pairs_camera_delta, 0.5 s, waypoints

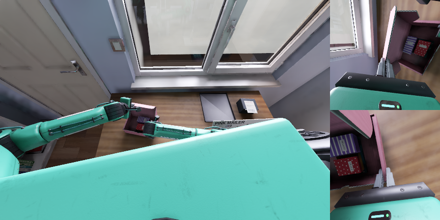R -78 173 859, 4 31 95, 98 17 -9, 9. L -205 -28 733, 13 -17 98, -15 97 18, 3. Base. Head -12 60. Camera 890, 0 -50 -87

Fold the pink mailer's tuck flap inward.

R: position x=+0 y=+0 z=+1 rotation rx=+0.6 ry=-0.6 rz=-0.1 grip=-9 | L: position x=-2 y=+37 z=+55 rotation rx=-24.9 ry=-4.6 rz=+2.4 grip=+27 | base forward=+0 left=+0 turn_left=+0.0
